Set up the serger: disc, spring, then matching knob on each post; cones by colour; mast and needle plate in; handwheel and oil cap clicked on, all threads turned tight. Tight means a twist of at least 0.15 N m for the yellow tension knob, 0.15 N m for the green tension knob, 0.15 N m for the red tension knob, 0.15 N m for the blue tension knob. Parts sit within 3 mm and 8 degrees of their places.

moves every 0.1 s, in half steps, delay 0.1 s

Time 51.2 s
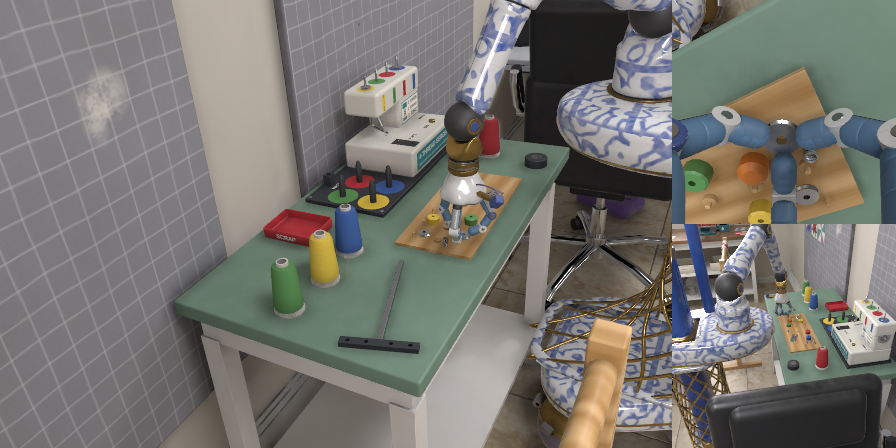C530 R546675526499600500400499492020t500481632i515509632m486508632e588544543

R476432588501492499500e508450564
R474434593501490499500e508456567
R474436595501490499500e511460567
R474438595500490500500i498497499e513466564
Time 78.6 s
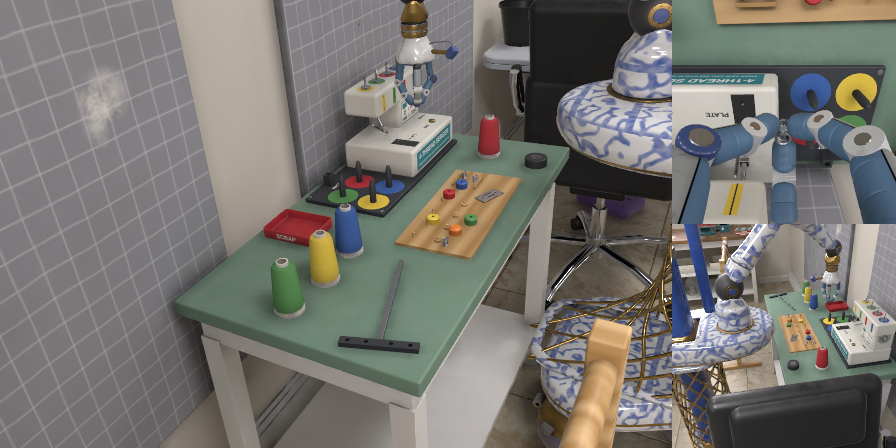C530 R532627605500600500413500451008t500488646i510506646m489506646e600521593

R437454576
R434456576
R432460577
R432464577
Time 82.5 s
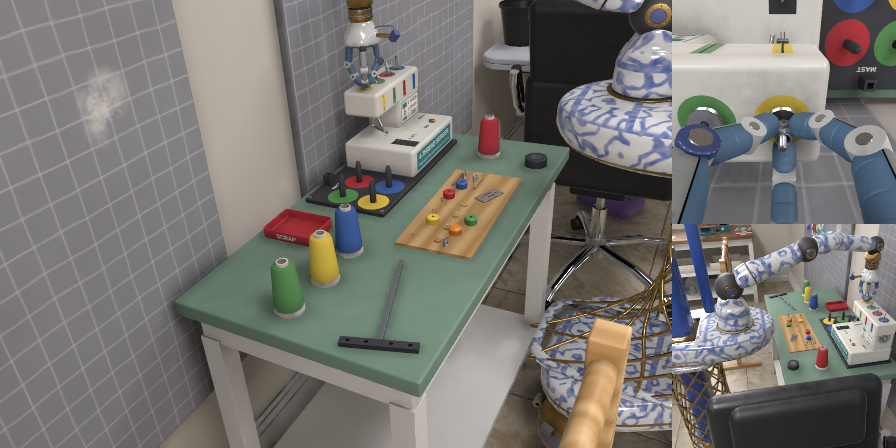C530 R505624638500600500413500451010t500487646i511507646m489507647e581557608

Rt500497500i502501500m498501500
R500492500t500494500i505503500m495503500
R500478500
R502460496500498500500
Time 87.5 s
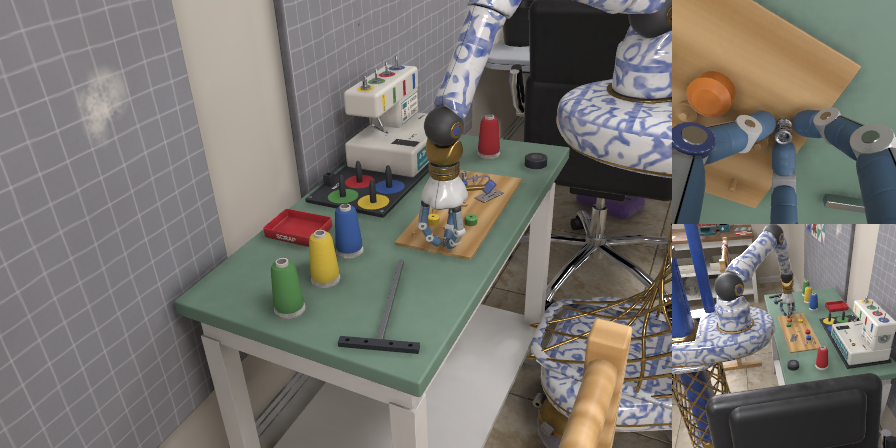C530 R538678528500600500449500414015t500485647i513508646m487508647e580551554

Rt500505500i496498500m505497500
Rt500505500i496498500m505497499
Rt500502498i497498498m504498497
Rt500505496i493495495m508495494
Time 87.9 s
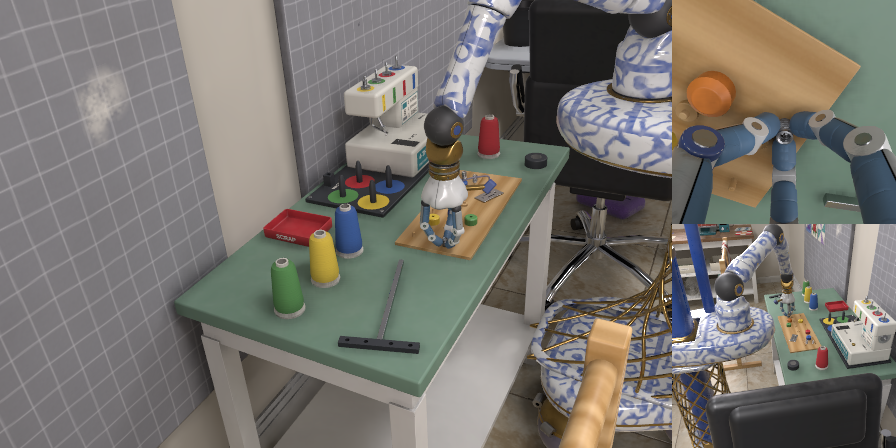C530 R538678528500600500449500414009t500488648i511507647m490506648e580551554

R500492500m508495495
R500476500i494496496m507496496
R498460507t500505498i494497497m506496497
R497454520500502500500
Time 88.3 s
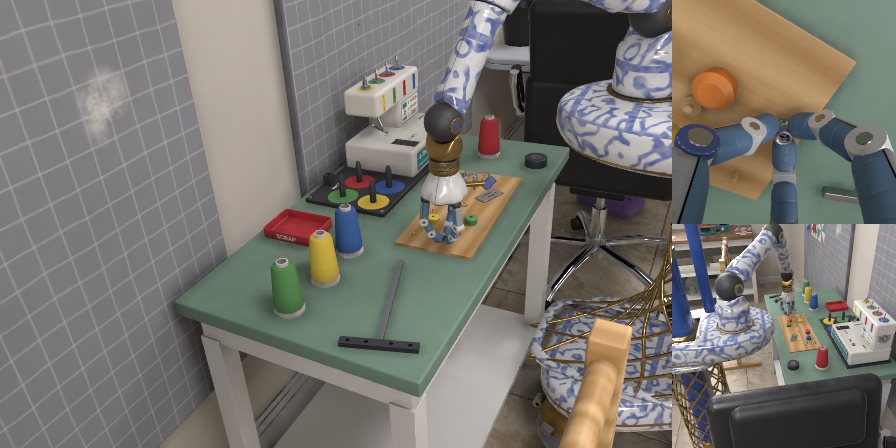C530 R538675528500600500449500414008t500488646i511506646m491506646e580550554

R492446541500504500500
R487440562500506500500
R483438579500508500500
R483440587499510499500
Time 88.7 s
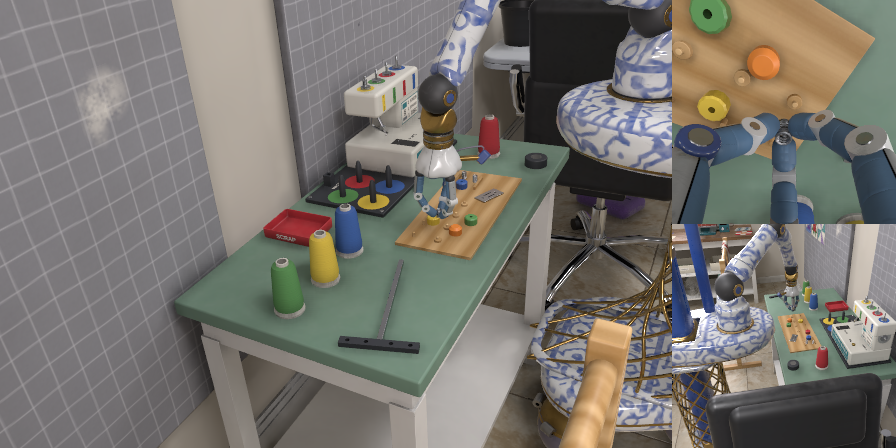C530 R536664538499600500446500416008t500488646i511506646m490506646e583541561

R481442591499510499500
R480442596501512499500
R479444594501512499500
R479446594500514500500
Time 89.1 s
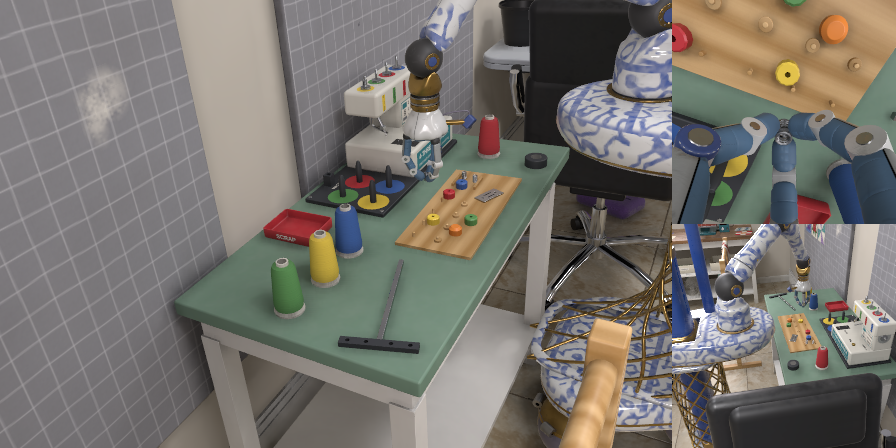C530 R532651557500600500439500421008t500488646i511506646m490506646e587533573

R480448596500514500500
R481448597500514500500
R480450598501514499500
R478450597501514499500
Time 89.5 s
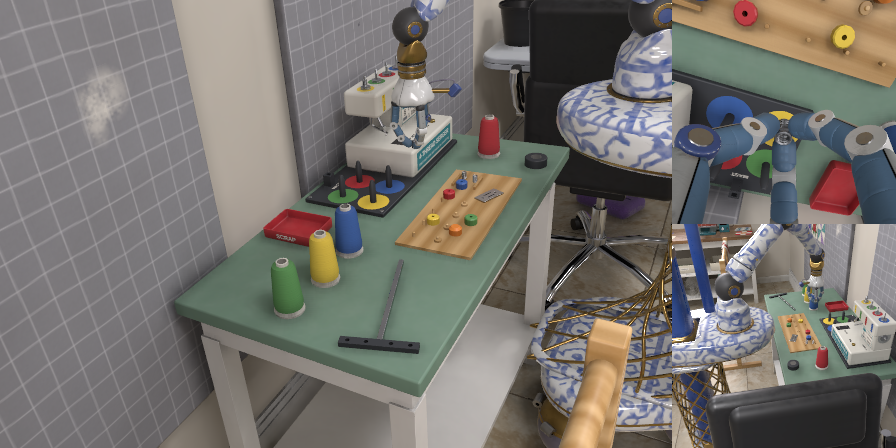C530 R528640577500600499431499427008t500488646i511506646m490506646e591528584

R478452597501514501500
R480452598501514501500
R480454598500514500500
R478454600500514500500
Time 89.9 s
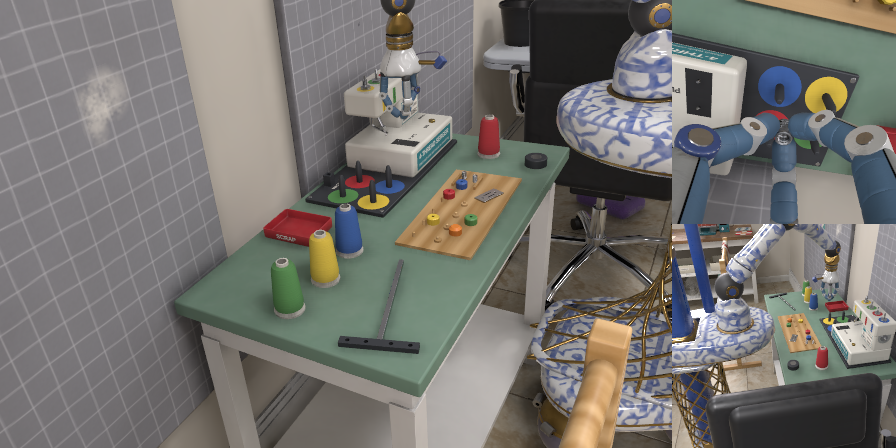C530 R524630598500600500424500435008t500488646i511506646m490506646e594527592

R480456601501514499500
R480458601501514499500i495496498m505495497
R478460600500514500500
R477460601501512501500
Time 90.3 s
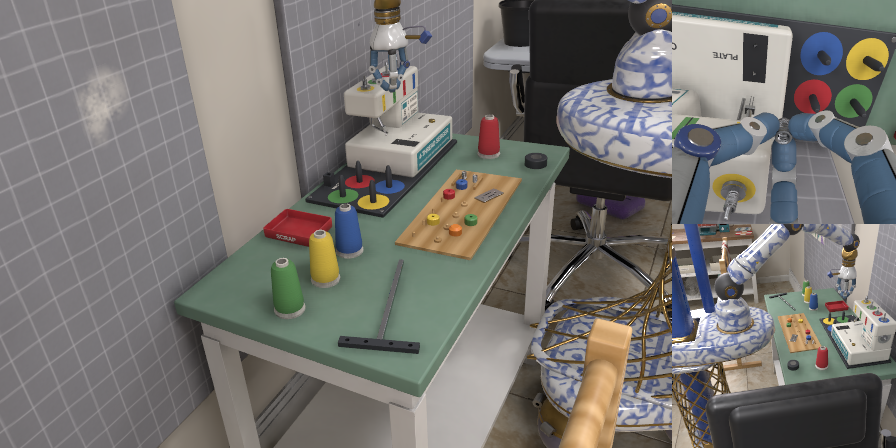C530 R520621619501600500418500443008t500487646i510507646m491505646e594530600

R478462603501510501500
R478468603501508501500
R480476593500508500500t500506497i496495497
R483486579500506500500
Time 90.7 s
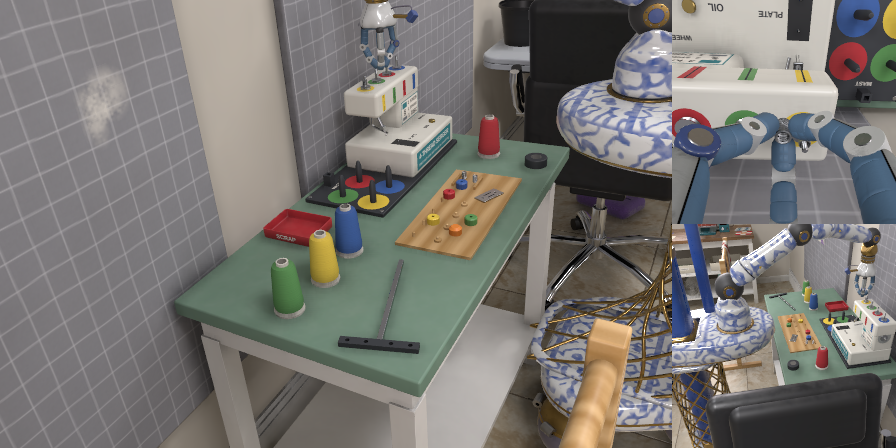C530 R515613640500600500414500449008t500487647i510506646m490505646e590539609

R488502558503504500500
R492516532
R495518513
hold
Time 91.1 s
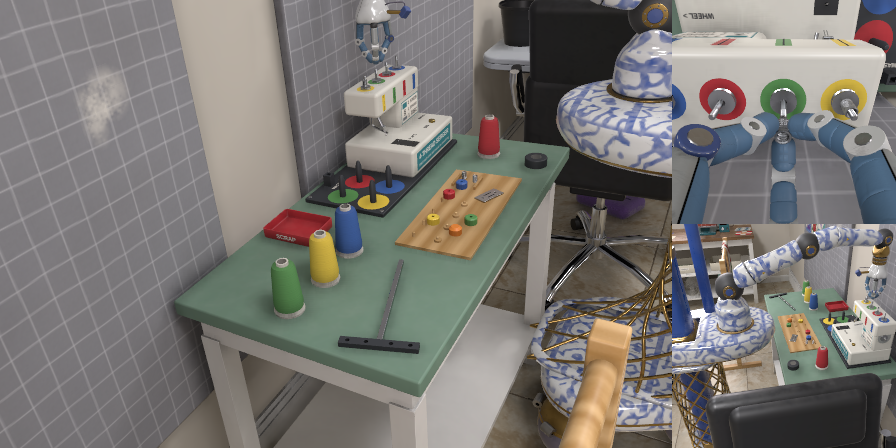C530 R513615651500600500413500451008t500487646i510506646m490505646e586552614

hold
hold
hold
R499504499
R499508499
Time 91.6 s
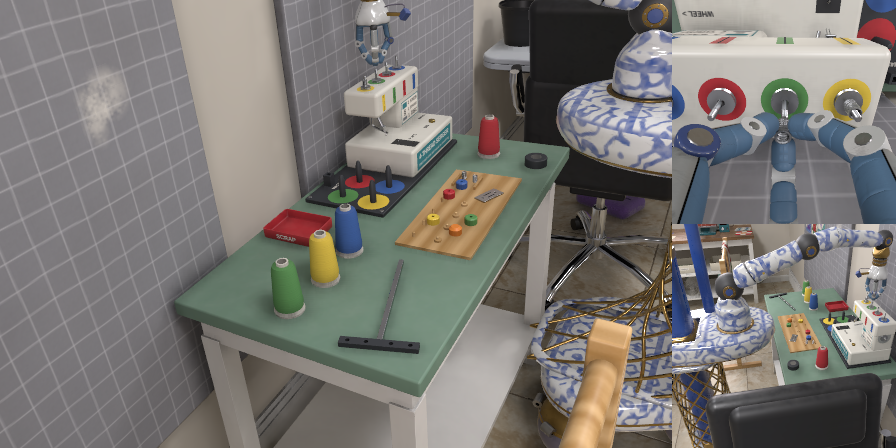C530 R513615651500600501413500451008t500487646i510506646m490505646e586552614

R499512499
R500512500i497495497m504496498
R500510500
R500510500
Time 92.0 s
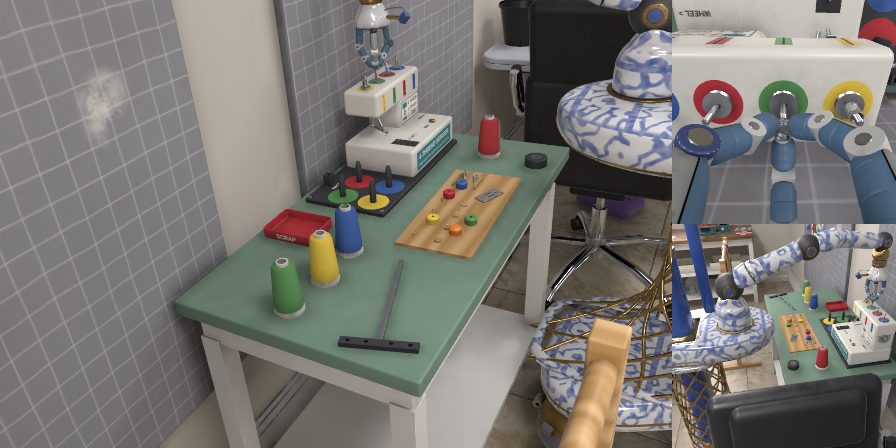C530 R513617651500600501413500451008t500487646i510506646m490505646e586553614

R500510500
R500510500
R500510500
R500510500
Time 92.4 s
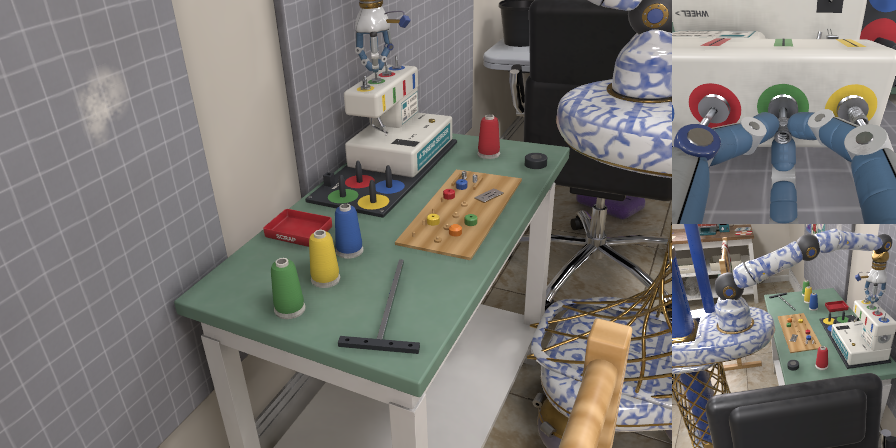C530 R513619651500600501413500451008t500487646i511506646m490505647e585553614

R500510500
R501512501
R501512501
R500510500
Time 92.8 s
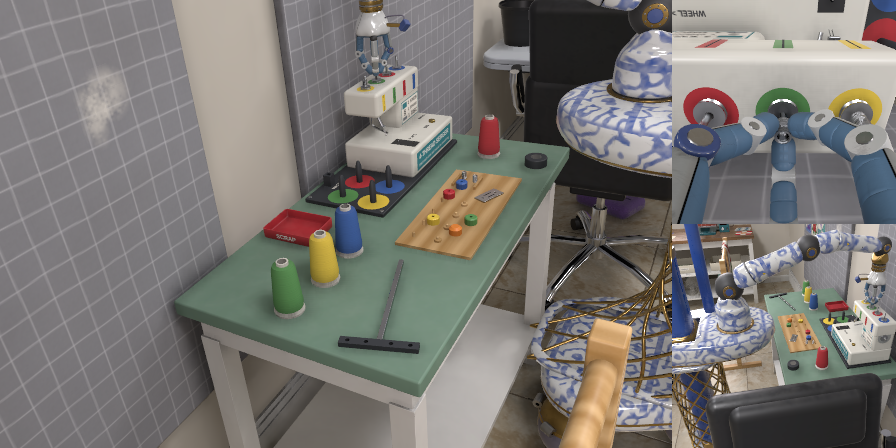C530 R513622651500600501413500451008t500487646i511506646m490505647e585553615

R500510500
R500510500
hold
hold
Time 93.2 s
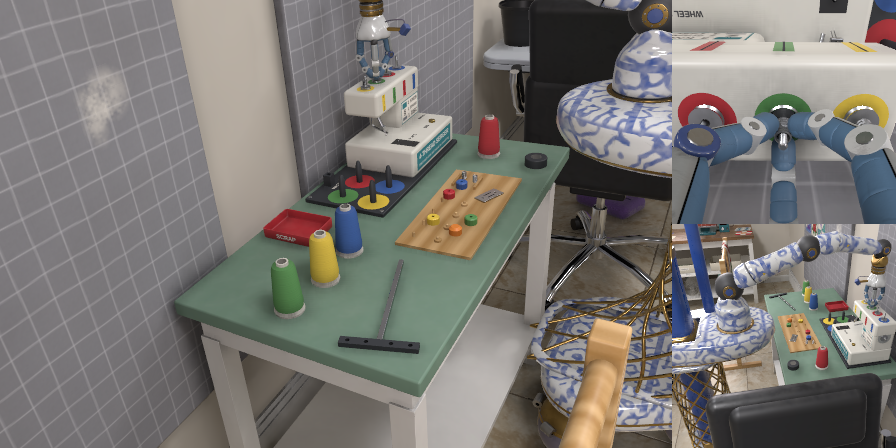C530 R513624651500600501413500451008t500487646i511506646m491505647e585554615

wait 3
Rt500505498i498497499m502497499
R500500500499502501500t500501500i499499500m501499500
Rt500499500i501500500m499500500
R501502499500500500500t500499500i501501500m499501500
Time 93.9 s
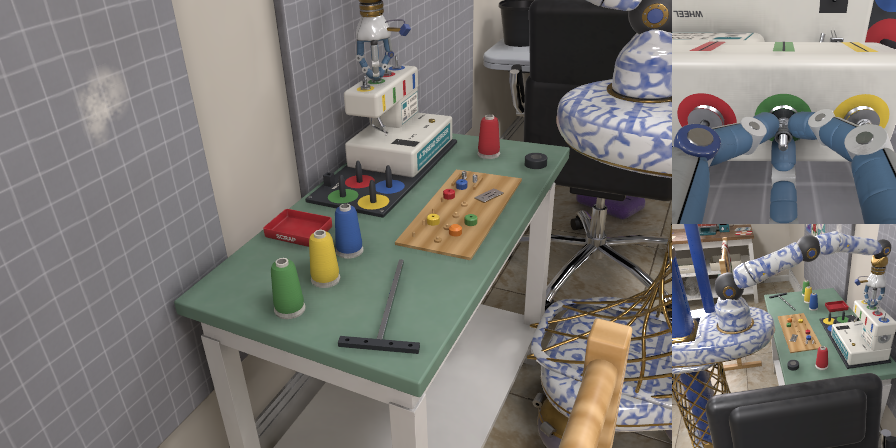C530 R513624651500600500413500451009t500487647i511506646m490505647e585554615

Rt500498499i502501499m498501499
R500496500t500497500i502501500m498501500
R500482500t500495500i505503500m494504500
R501468499
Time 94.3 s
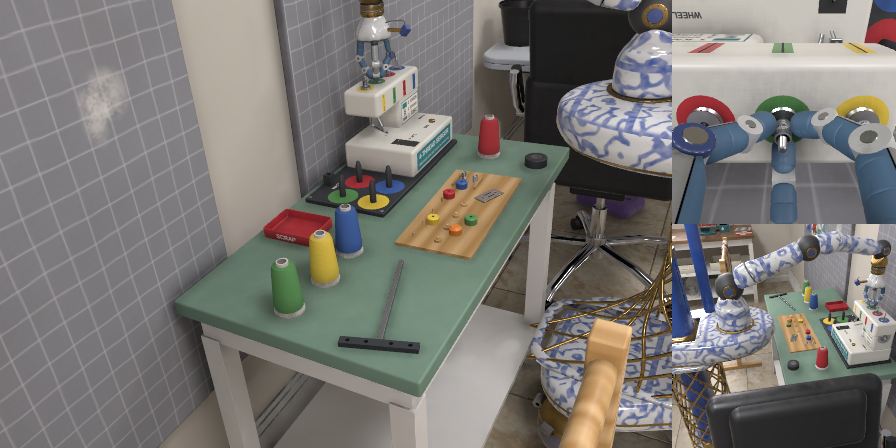C530 R513624651500600500413500451013t500484646i513507646m488506646e586553615

R509454492500504500500
R520448481500508500500t500499500i501501501
R544458462499514499500
R563480444499518499500
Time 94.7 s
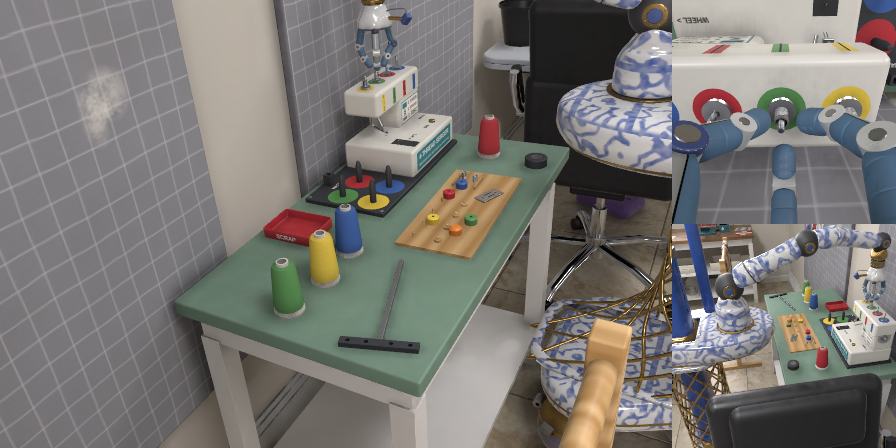C530 R515616649500600500411500454023t500481647i517509646m483510647e588547613

R576504435500522500500
R579520432500526500500
R579536432499530499500
R574546433497530497500
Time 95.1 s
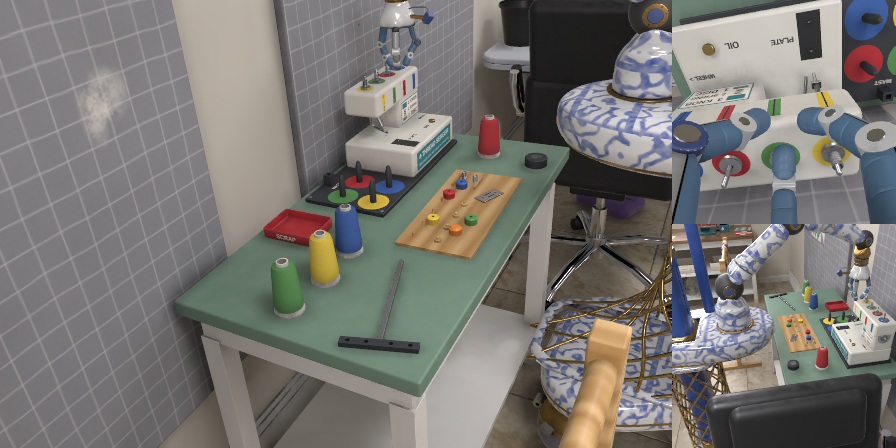C530 R529615636499600501405499468023t500480647i517510647m483510647e600526606

R573552434497530497500
R568558439499532499500
R566564441499532499500
R563570444499532499500
